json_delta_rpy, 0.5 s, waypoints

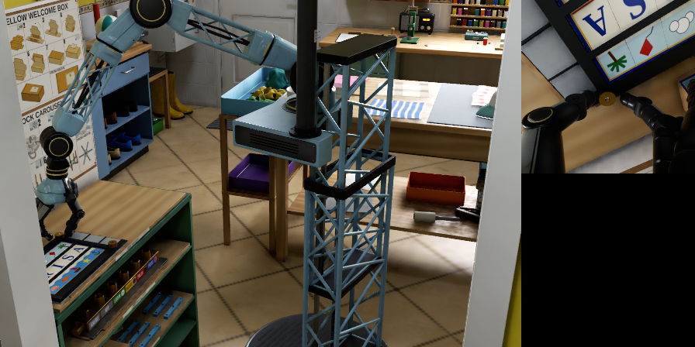R 538 612 49, 3 11 -99, 26 96 11, 36, tips 0 -31 176, 30 115 165, 0 28 177, -30 115 165. Base. Camera -978 1643 978, 55 -74 -40, -80 -59 -1

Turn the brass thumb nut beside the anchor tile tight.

{"arm": {"position": {"x": -4.0, "y": -3.0, "z": 25.0}, "rotation": {"roll": -0.7, "pitch": 0.1, "yaw": 5.0}, "grip": 0.22, "thumb": {"thumb_x": 0.0, "thumb_y": 2.8, "thumb_z": 0.0}, "index": {"index_x": 0.0, "index_y": 9.9, "index_z": -7.4}, "middle": {"middle_x": 0.0, "middle_y": -1.6, "middle_z": 0.6}, "ring": {"ring_x": 0.0, "ring_y": 9.4, "ring_z": -7.3}}, "base": {"forward": 0.1, "left": 0.0, "turn_left": 0.0}}
